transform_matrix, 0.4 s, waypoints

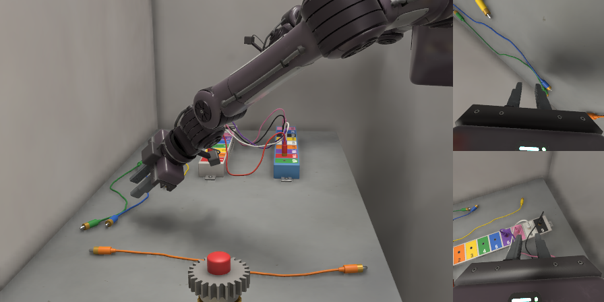R 647 -198 152, 61 5 -79, 9 -100 1, 27. L 605 405 72, 75 1 -66, -50 67 -56, 27. Base. Camera -12 1230 437, 43 -86 -28, -90 -44 -1
right matrix: 0.785 0.087 0.613 0.647 0.073 -0.996 0.049 -0.198 0.615 0.006 -0.789 0.152; gripper: 0.027
left matrix: -0.438 -0.496 0.750 0.605 -0.745 0.667 0.006 0.405 -0.503 -0.556 -0.661 0.072; gripper: 0.027
base: 0.000 0.000 0.000

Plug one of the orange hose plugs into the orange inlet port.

right matrix: 0.786 0.087 0.613 0.647 0.072 -0.996 0.050 -0.198 0.615 0.005 -0.789 0.152
left matrix: -0.528 -0.623 0.577 0.548 -0.492 0.778 0.391 0.525 -0.692 -0.077 -0.718 0.048
